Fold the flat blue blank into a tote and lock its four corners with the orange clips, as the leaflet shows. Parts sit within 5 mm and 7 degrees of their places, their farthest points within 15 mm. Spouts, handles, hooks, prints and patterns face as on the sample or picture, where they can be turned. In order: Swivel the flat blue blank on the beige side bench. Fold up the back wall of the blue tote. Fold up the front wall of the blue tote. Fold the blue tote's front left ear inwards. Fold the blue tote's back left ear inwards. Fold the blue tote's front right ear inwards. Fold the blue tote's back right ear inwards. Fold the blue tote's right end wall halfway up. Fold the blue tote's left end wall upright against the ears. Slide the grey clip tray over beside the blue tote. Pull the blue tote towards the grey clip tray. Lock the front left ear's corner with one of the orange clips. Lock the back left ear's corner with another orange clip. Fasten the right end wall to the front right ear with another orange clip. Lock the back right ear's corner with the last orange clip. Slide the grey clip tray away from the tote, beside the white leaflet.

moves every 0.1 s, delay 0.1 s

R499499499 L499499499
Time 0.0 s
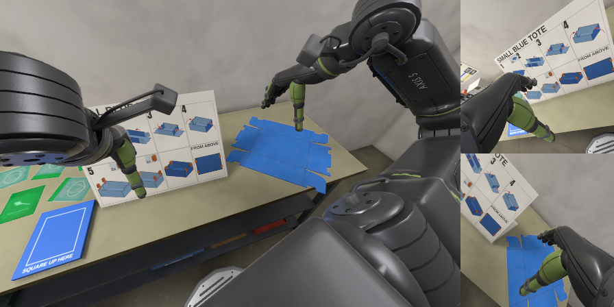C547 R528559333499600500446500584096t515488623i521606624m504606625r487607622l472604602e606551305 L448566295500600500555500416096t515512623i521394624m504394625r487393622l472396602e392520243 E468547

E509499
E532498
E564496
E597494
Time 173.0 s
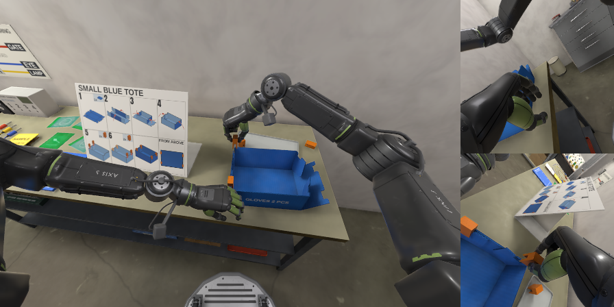C546 R501597354501599510400500508005t516530624i516556625m507545563r490543556l478542550e581566304 L497621297542591500409542500031t515476624i521431625m504430625r487430621l472428609e390553288 E500546

R497511496
R497509496499500499500
R499505497
R500502498
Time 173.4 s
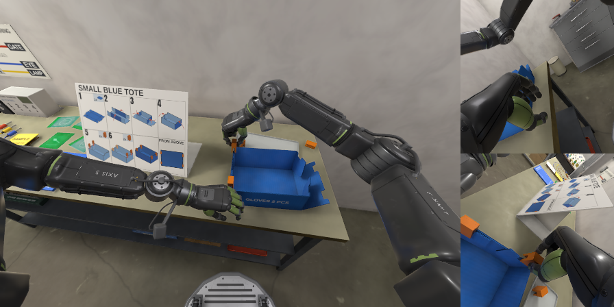C546 R500601353502600509400501509005t516530624i516556625m507545563r490543556l478542550e581568304 L497621297542591500409542500031t515476624i521431625m504430625r487430621l472428609e390553288 E500546

hold
hold
R501503499t503532486
R501508498
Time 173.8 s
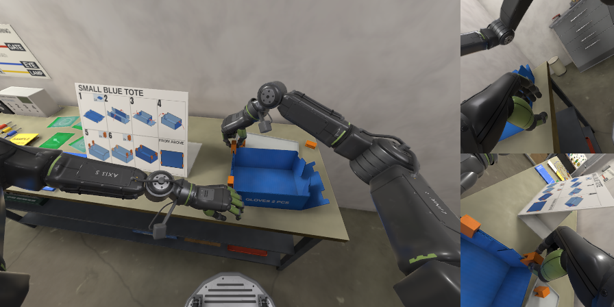C546 R499602353502600509400501509005t516530624i516556625m507545563r490543556l478542550e580569304 L497621297542591500409542500031t515476624i521431625m504430625r487430621l472428609e390553288 E500546

R500510496502500500500
R500509494504500499500
R500505491505501499500
R499503488505500500500
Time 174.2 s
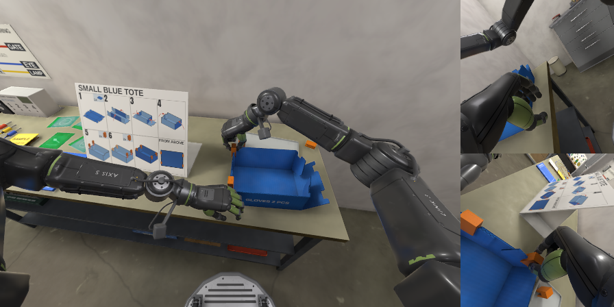C546 R500606352502599512400501509005t515531624i516556625m507545563r490543556l478542550e582571303 L497621297542591500409542500031t515476624i521431625m504430625r487430621l472428609e390553288 E500546

R500501491504500500500
hold
R500500499
hold
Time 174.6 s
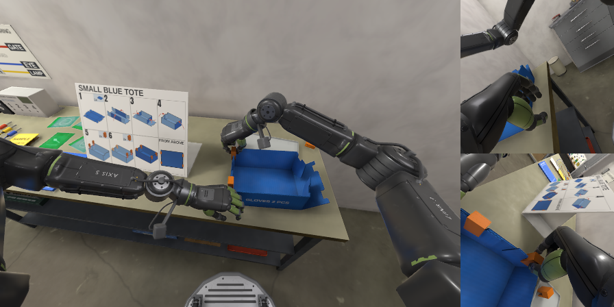C546 R499607349503598517400501509005t515531624i516556625m507545563r490543556l478542550e584572302 L497621297542591500409542500031t515476624i521431625m504430625r487430621l472428609e390553288 E500546

R500500498
R500500494500500501500
R500500489501501501500 Ll500500501
R499502488
